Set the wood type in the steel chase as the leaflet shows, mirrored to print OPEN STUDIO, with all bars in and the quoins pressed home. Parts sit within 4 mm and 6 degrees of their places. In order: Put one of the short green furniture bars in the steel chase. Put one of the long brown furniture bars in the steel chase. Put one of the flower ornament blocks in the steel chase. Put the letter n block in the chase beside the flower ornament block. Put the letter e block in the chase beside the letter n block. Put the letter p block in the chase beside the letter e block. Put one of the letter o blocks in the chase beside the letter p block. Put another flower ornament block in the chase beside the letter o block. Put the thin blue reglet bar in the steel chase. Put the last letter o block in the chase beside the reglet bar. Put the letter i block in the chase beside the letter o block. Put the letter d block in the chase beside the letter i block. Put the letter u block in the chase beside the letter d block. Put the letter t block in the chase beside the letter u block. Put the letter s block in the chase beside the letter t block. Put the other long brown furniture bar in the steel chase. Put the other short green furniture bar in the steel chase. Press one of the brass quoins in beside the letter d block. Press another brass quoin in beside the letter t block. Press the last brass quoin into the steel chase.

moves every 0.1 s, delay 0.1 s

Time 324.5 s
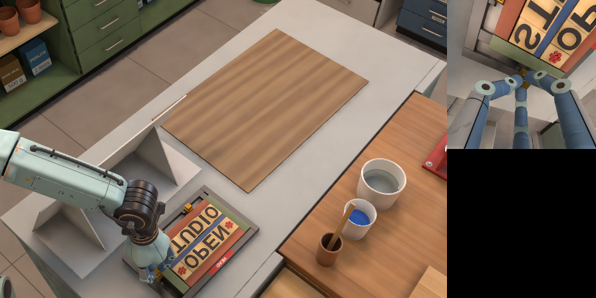C552 R463764375503600495572494431007t500493646i513506648m488506648e381669386

R503503502
hold
R500501501
R500503500
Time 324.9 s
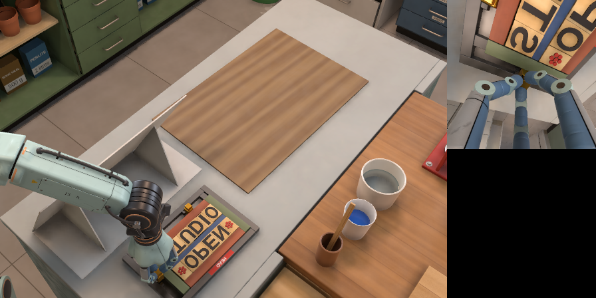C552 R464766375502600494569495428007t500493646i513506648m488506648e382672386

R500506500
R500507500
R500507500
R500504500
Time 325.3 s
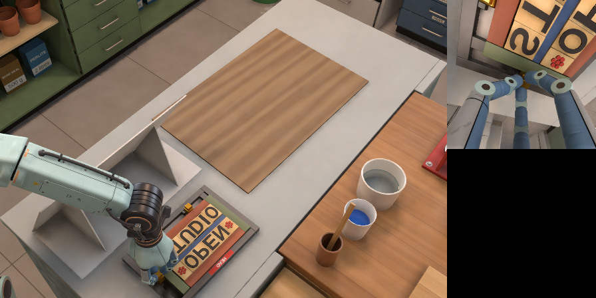C552 R464768375502600494569495428007t500493646i513506648m488506648e383673386

hold
hold
R500503501
R500507501
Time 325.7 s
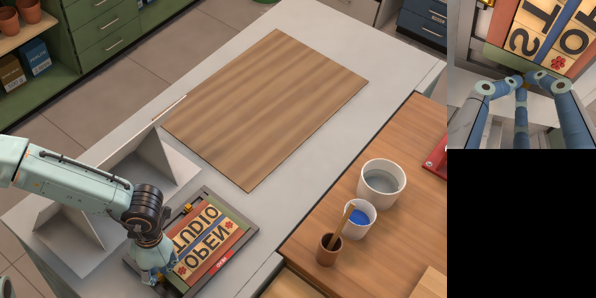C552 R464769375502600494569494428007t500493646i513506648m488506648e383674386

R499509501500500501500
R499510501t500500499i495499498m503500497
R500511501i493499497m504500496
R500511501t500499500i491499496m506499495
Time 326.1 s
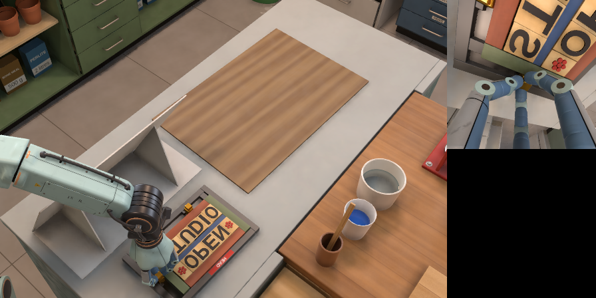C552 R464770376502600494569494428007t500494645i512506647m487507648e383675386

Ri490499497m510498495
Rt500502501m515498495
R498509500t500503501i489498499m515499497
hold
hold
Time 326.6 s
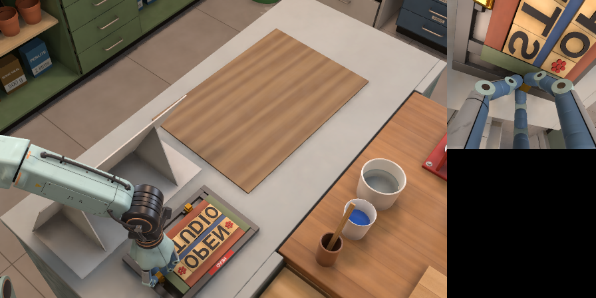C552 R464770376502600494569494428007t500493647i511506646m486507647e383675386

R499507500
R499504500
R499502500
R499500500
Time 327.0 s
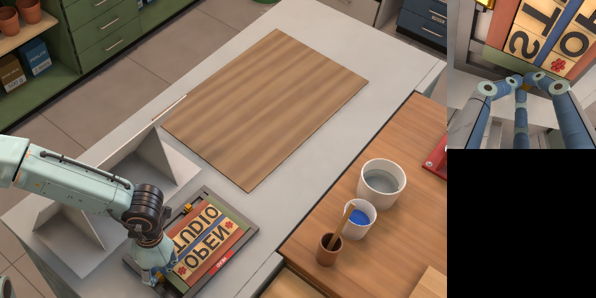C552 R464769376502600494569494428007t500494647i511506648m486507648e383675386

R499499500
Rt500500497i500500497m506497496
R500499500t500500495i502501498m509494494
Rt500499494i503503498m510493493
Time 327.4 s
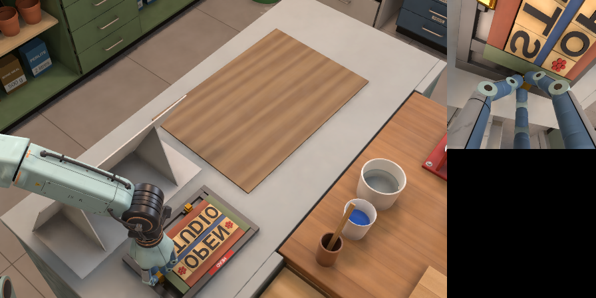C552 R464769376501600494569495428008t500494647i512506649m487508648e383674386

Rt500500495i497501496m512493492
Rt500501499i491499495m512493493
Rt500495504i496501496m498501497
Rt500493508i498503499m492505499
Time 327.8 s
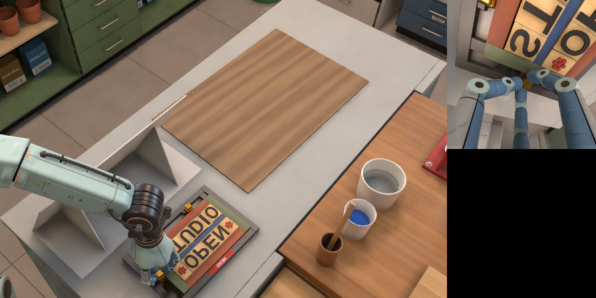C552 R464769376501600494569495428008t500493641i516508647m489505646e383675386

Rt500493507i501504500m493506499
Rt500497503i505503503m493507499
Rt500501499i505501503m493506501
Rt500502498i503499502m498501502
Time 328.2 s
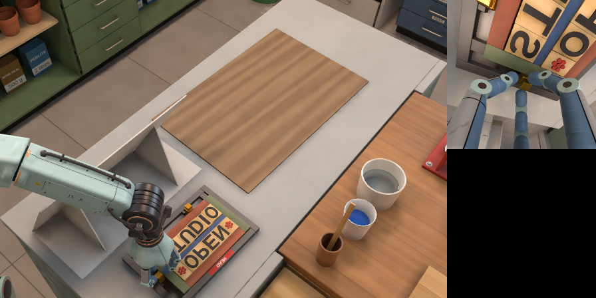C552 R464769376501600494569495428020t500486649i516511646m482510644e383674386

Ri500499499m501499502
Rt500501499
hold
Rm501499501
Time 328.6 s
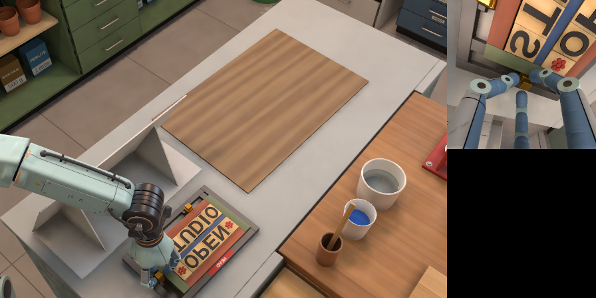C552 R464769376501600494569495428021t500488647i518510647m480512646e383674386

hold
hold
R500500499503496501500
R500500498506492501500
hold
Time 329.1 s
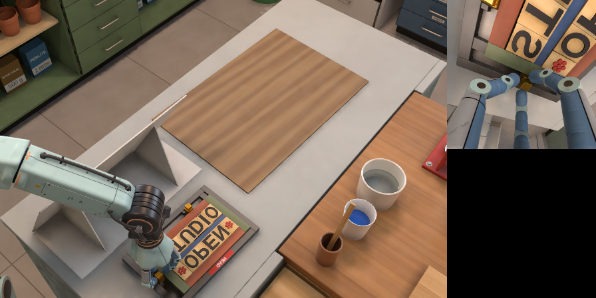C552 R464769376500600497572498430020t500488646i518510647m481511647e383675386

R500499499502498500500
hold
hold
Rt500505499i492496500m509495500
hold
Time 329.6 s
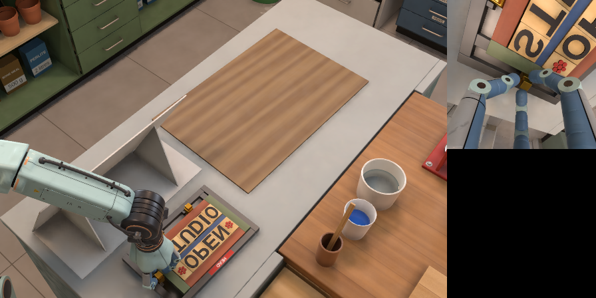C552 R464769376500600500574500433020t500488646i518510647m481511647e383675384

hold
Rt500502500i495497500m505497499
Rt500503500i493496498m508496497
R500501500t500504499i490495497m511495495
Rt500505498i488495494m513494493
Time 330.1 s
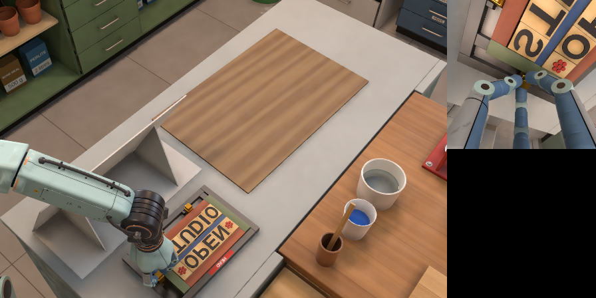C552 R464768375500600500574500433009t500493646i513507648m487507648e383675384

Rt500505497i485495493m515494492
Rt500506496i484495491m516494491
Rm517494490
hold
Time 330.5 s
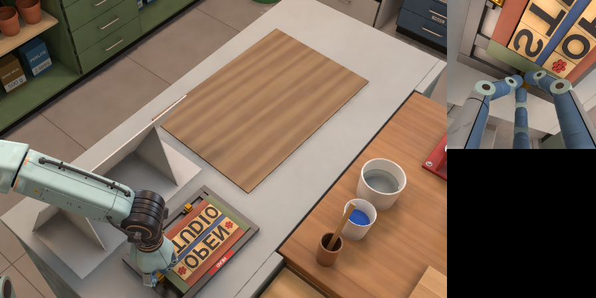C552 R464769375500600500574500433007t500493646i512506648m487506648e383675384

hold
R500497501498500499500
R500493502497499497500
R500491501
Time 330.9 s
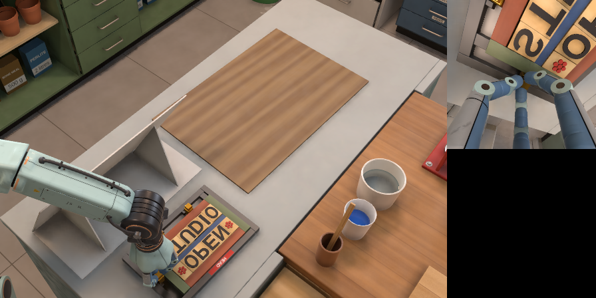C552 R464768375501600499574499433007t500494646i512506648m487507647e383674384

R499491500499500499500
R499491498
R498492497
hold
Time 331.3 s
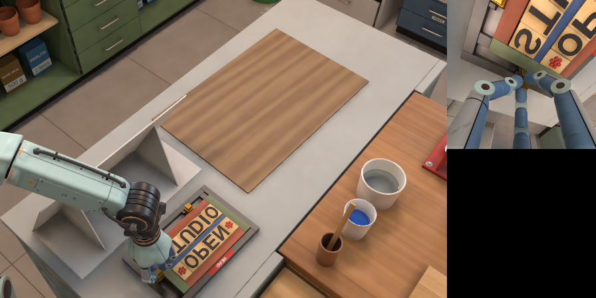C552 R464765376503600497575495433007t500494646i512506648m487507647e381671385

hold
hold
R500503499503498500500
R500505498505496499500
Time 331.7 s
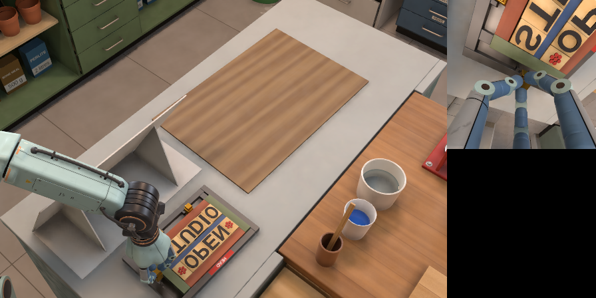C552 R463764375503600497574495433007t500494646i512506648m487507647e381670385

R501505500
R502502502
R501501502
R500502501
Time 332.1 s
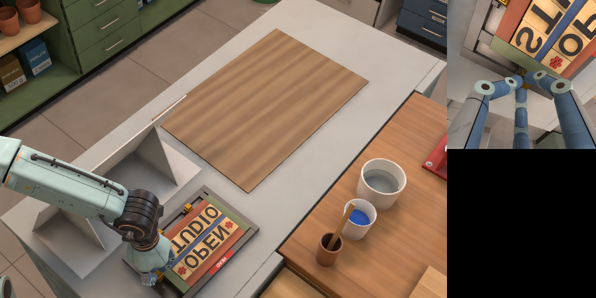C552 R464765375504600501577498436007t500494646i512506648m487507647e381671384

R500504500
R500505500
R500506500
R500506500
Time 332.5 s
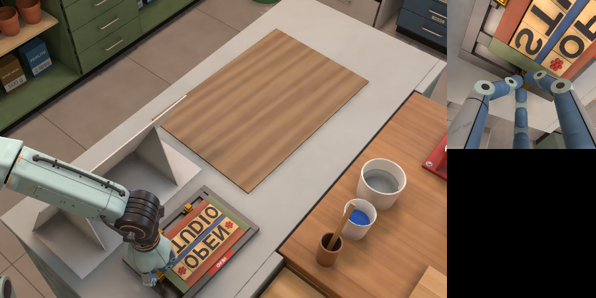C552 R464767375504600501577498436007t500494646i512506647m487507647e382671384

R500504500
hold
hold
hold
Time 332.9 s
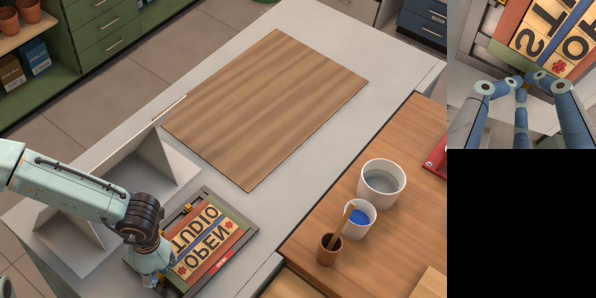C552 R464769375504600501577498436007t500494646i512506647m487507647e382672384

R500503501501499500500
R500507502
R500509502
R500510501t500500501i497500499m504499499
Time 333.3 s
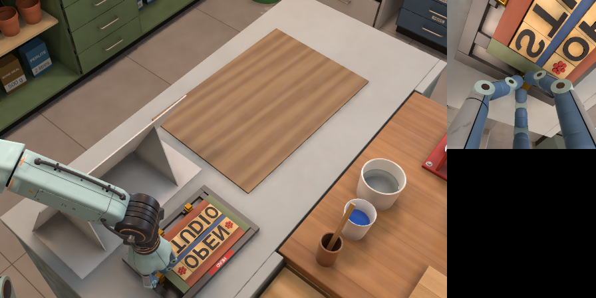C552 R464769375504600502577498437007t500494645i512506647m487507647e382673384

R500511501i496500499m506498499
R499511501t500499501i494500498m509498498
Rt500501500i492500498m512498498
Rt500501499i491500497m514498497
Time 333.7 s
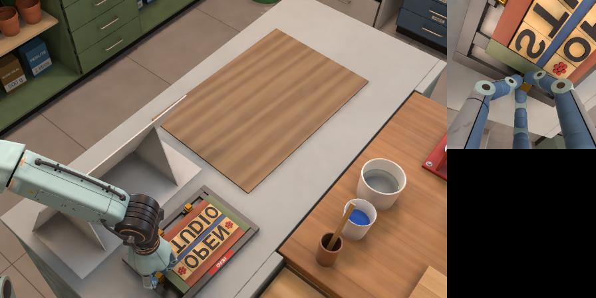C552 R464770375505600502577497437008t500493646i512506647m487506647e382673384

R500510502t500502498i489500497m514499497
R500510502
hold
R500507502
R500503502
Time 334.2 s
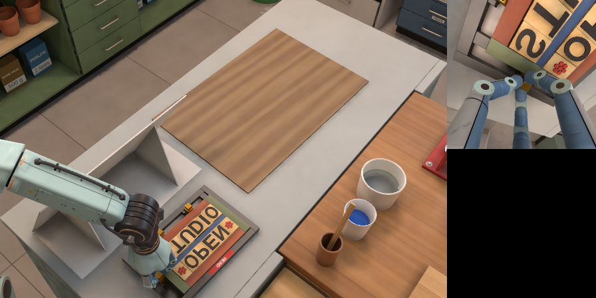C552 R464770375505600501577497437007t500493645i512506648m487506648e382673384

R500501502
R500500501t500500501i497499498m503499497
R501499501i495498496
R501498501i494497495
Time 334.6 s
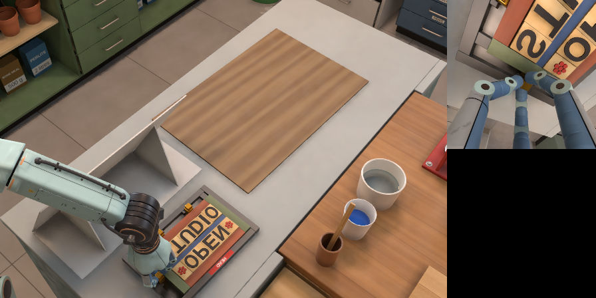C552 R464769376504600502577498437008t500494646i513507648m487507649e382672384

Ri492497494m507499495
Rt500501500i491497495m511498494
Rt500501499i490497495m515497492
hold
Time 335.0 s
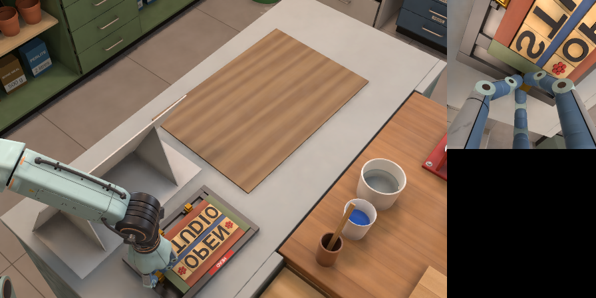C552 R464769376504600502577498437007t500493646i511505646m486507647e382672384

Rt500495500i509505499m495502500
Rt500492501i508505499m492504501
Rt500492501i508506499m489506501
Rt500498501i507505500m494503501
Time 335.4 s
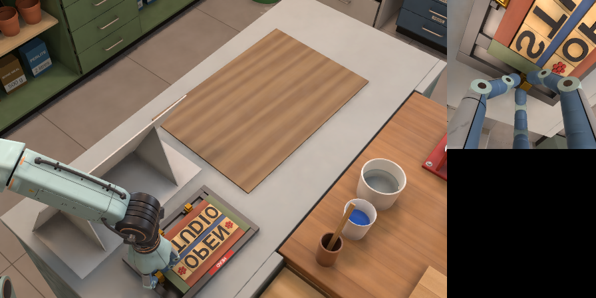C552 R464769376504600502577498437019t500488647i518509644m482509647e382672384

Rt500502500i502502501m501500500
Ri499500502
Ri497499502m504499500
hold
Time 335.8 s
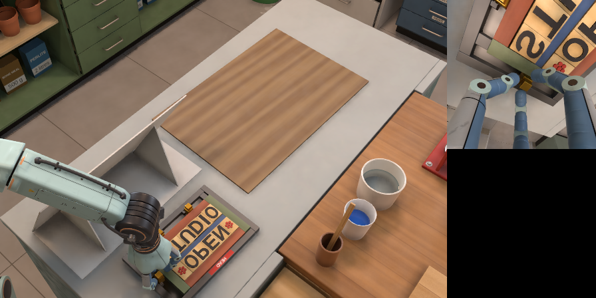C552 R464769376504600502577498437023t500488647i521511646m480510647e382672384

hold
Rm501500499
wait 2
R500501500499503502500
R501501500498505504500
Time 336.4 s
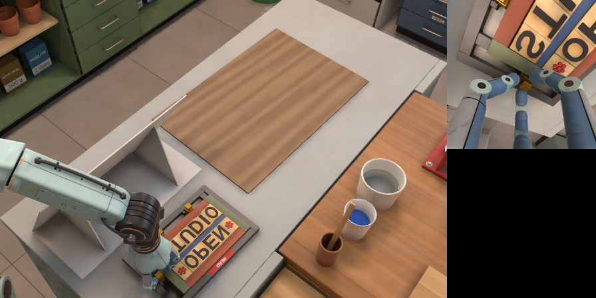C552 R464769376504600502577499436020t500488647i519511647m482510646e382672384

hold
hold
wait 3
Rt500506499i492495500m508496500
hold
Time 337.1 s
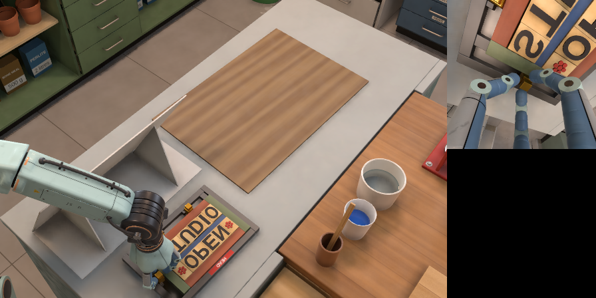C552 R464769376501600500574500433020t500488647i519511647m482510646e383675384

hold
Ri495497499m505497499
Rt500502498i492497498m508496498
Rt500503498i489496497m510495498
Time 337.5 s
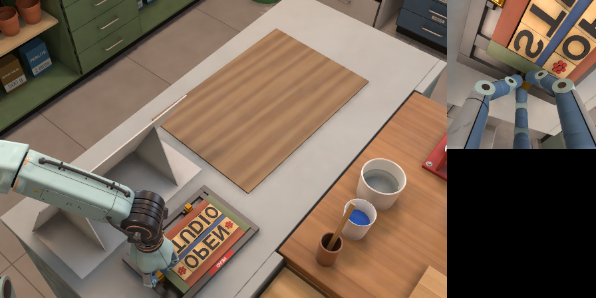C552 R464769376501600500574500433009t500493646i514507648m487507648e383675384

Rt500504497i487495495m513494496
Rt500505497i485494493m515494494
Rt500506497i483494491m517494491
Ri483495491m515496492
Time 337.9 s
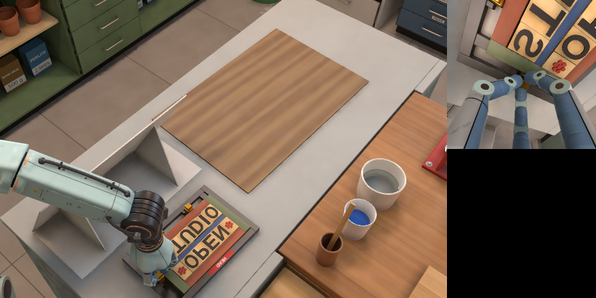C552 R464769375501600500574500433007t500493646i512506648m487506649e383675384

hold
hold
R499497500498500499500
R499493501497500498500
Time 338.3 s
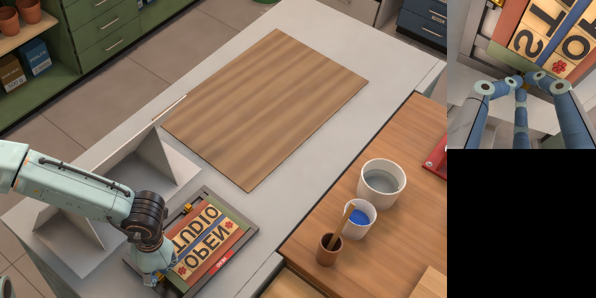C552 R464769376501600500575500433007t500494646i512506648m487506648e383675384

R499491501
R499491500499501499500
R499492498
R498493497500500500500
